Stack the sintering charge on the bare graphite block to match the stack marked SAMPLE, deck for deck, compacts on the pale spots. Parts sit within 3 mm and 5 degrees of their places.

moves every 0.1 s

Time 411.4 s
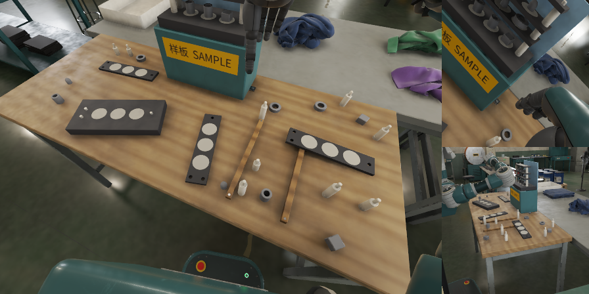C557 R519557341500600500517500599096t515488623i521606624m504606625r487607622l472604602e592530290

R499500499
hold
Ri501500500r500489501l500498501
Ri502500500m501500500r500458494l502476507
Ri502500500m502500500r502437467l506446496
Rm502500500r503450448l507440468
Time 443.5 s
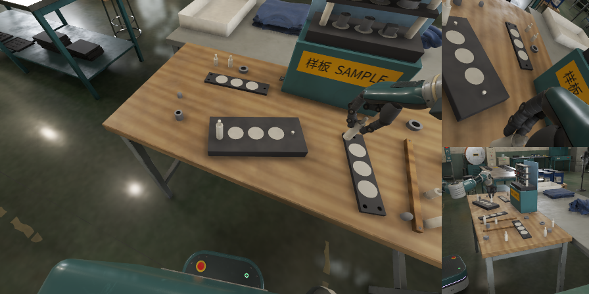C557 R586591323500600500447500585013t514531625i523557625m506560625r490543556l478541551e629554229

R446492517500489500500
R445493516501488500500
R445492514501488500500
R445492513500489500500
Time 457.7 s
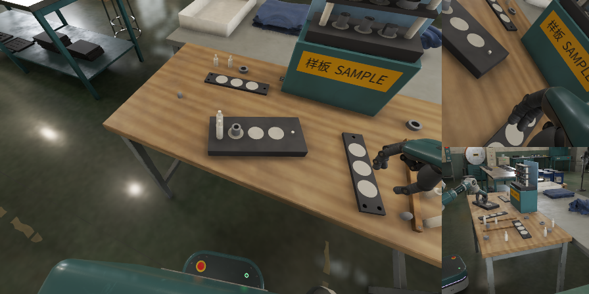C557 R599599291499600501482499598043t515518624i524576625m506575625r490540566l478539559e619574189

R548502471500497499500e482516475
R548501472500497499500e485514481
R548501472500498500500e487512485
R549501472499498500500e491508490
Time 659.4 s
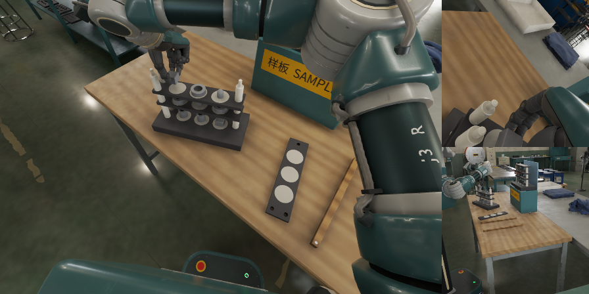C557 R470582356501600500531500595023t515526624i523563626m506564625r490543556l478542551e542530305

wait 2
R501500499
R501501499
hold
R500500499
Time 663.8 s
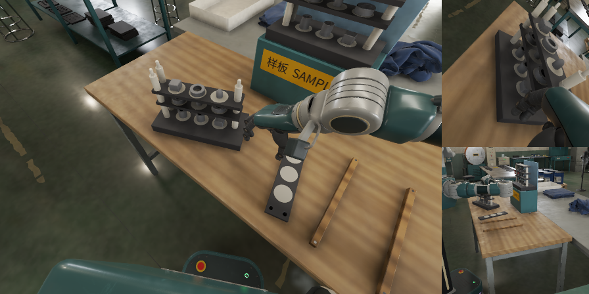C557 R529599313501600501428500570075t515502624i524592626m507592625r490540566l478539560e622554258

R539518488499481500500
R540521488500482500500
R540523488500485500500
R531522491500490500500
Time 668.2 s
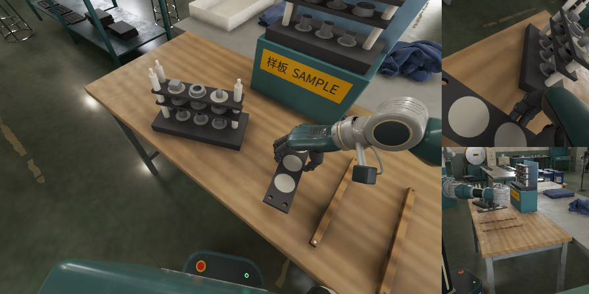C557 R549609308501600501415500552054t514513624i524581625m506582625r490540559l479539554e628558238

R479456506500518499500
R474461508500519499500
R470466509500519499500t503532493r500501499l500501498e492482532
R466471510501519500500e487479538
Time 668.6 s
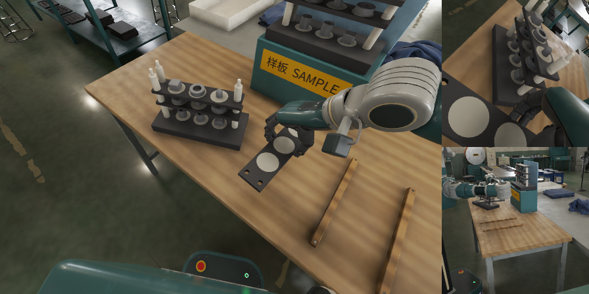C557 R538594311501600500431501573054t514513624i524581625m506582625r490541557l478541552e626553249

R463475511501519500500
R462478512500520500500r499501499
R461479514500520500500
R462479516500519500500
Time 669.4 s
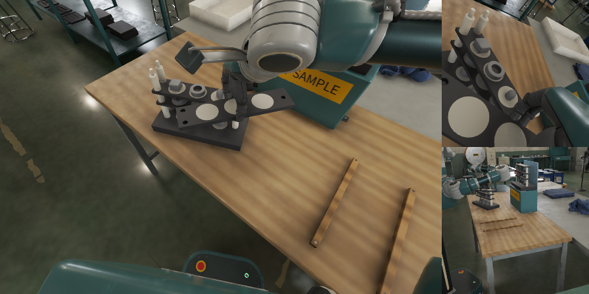C557 R508577325501600499479502598054t515513624i524581625m506582625r490542556l478541551e598533286

R471480527500519500500e457480524
R473480529500519500500
R474480531501519500500
R475480533501519500500
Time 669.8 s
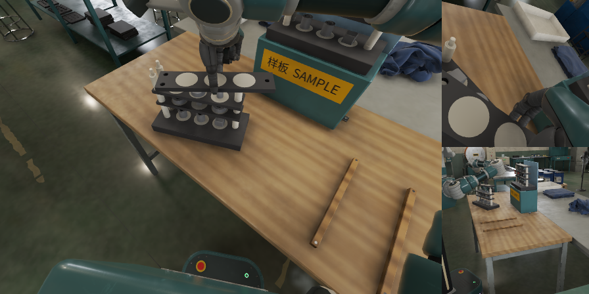C557 R497569338500600498507502600054t515513624i524581625m506582625r490542556l478541551e580525295

R475481535500518500500
R474482538500515500500
R476489534501511499500
R482498525501506499500
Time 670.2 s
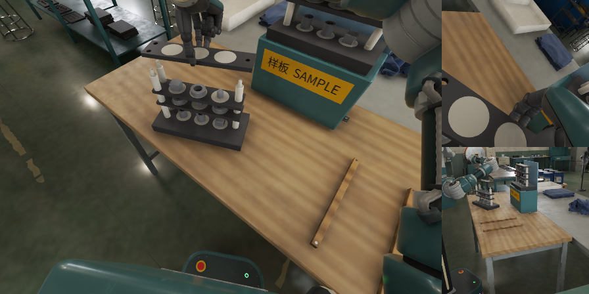C557 R488563353500600497527503596054t515513624i524581625m506582625r490542556l478541551e562522300

R490503514501502500500
R496502505
hold
hold
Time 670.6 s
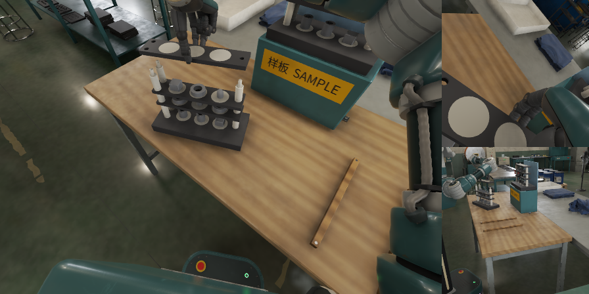C557 R486564355500600497527503596054t515513624i524581625m506582625r490542556l478541551e558523301

hold
hold
R499506495501500501500e503500500
R499514492502500501500e506503500
R499517491502500501500e507506501
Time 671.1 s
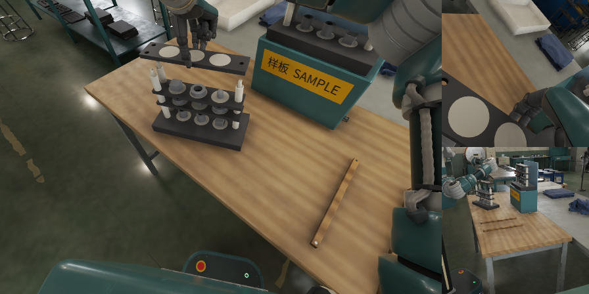C557 R486567354499600499527501596054t515513624i524581625m506582625r490542556l478541551e559523301

R499515493501500501500
R499509496
hold
hold
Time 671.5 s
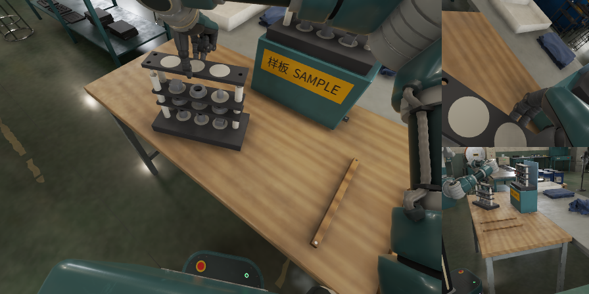C557 R486572352498600500527501596054t515513624i524581625m506582625r490542556l478541551e560525302

hold
R499503499
R498508499
R498511499
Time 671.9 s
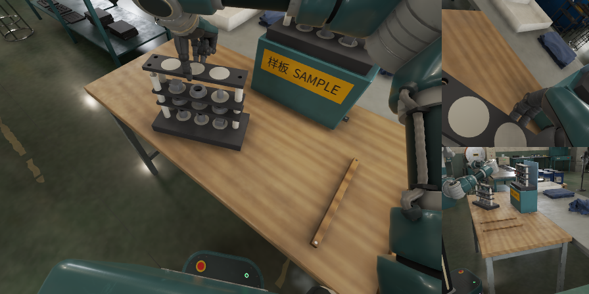C557 R485574352498600500527501596054t515513624i524581625m506582625r490542556l478541551e560526302

R499509499
R500508499
R500507499
R499505499
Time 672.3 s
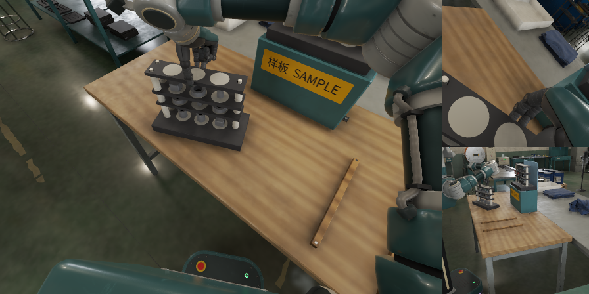C557 R486578352498600500527501596054t515513624i524581625m506582625r490542556l478541551e561528303

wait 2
R499501499t503525496i498486499m500488498r500501500
Rt501509500i499495500m500496500
Rt500499500i500501500m500501500r500499500
R499500499t500499500m500501500r500499500
Rt500499500i501502500m500502500
R500498499t500498500i500502500m500502500
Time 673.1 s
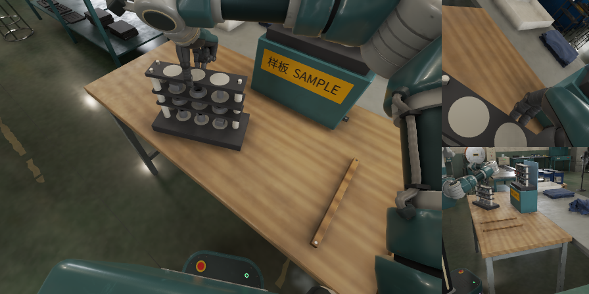C557 R486578353498600500527501596060t514510625i524584625m506584625r490542556l478541551e561529303

R504493499t500494500i500505500m500506500r500500501l500499501
R511487500t500490500i500510500m500510500r500498503l501498503
R519479500500500499500t500490500i500510500m500510500r500499506l501499505
R526472501t501494500i500505500m500505500r500499504e519487490
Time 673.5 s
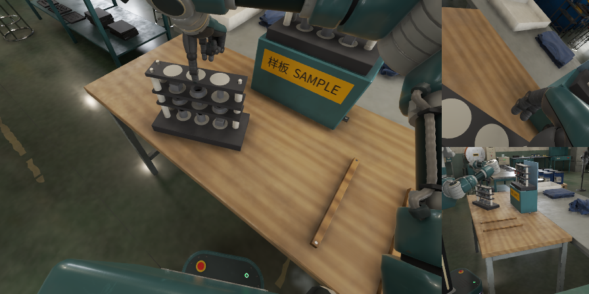C557 R491572353499600500527501596080t514499625i524594625m506595625r490540561l479540555e564527301

R531467501t501498500m500501500r500500503l500500502e523485487
R534465502500500499500r500500502l500500502e524486486
R534466502t500501500r500500502
R532470502r500500502l500500502
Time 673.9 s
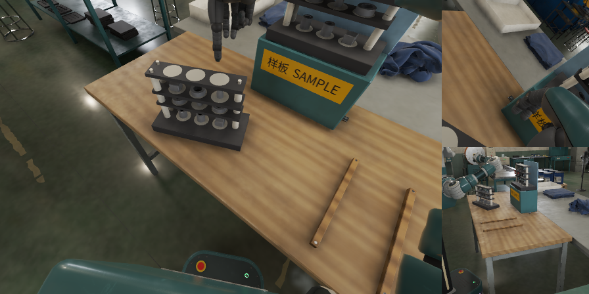C557 R506558354499600500527500596081t515499625i524594625m506595625r490540564l478540557e574521296

R526481501500500499500r500500502l500500502
R518491500r500500502
R509497500
R502499500
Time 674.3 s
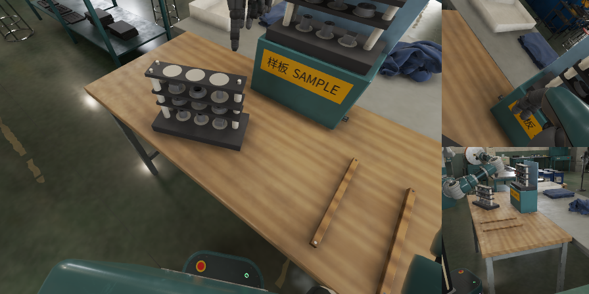C557 R513554355500600500527500596080t515499625i524594625m506595625r490540566l478540559e580520293

Rl501499501
hold
hold
hold
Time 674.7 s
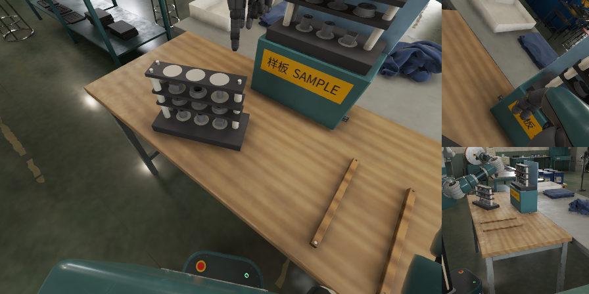C557 R513554355500600500527500596080t515499625i524594625m506595625r490540566l479539560e580520293

hold
hold
hold
hold
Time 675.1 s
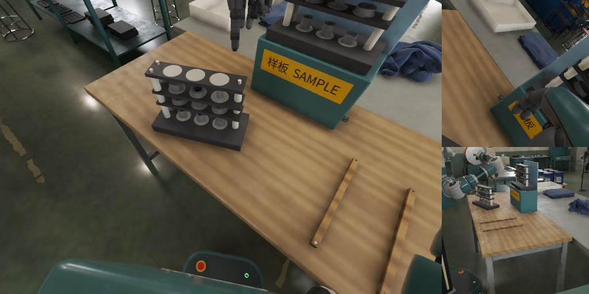C557 R513555355500600500527500596080t515499625i524594625m506595625r490540566l479539560e580520293

done
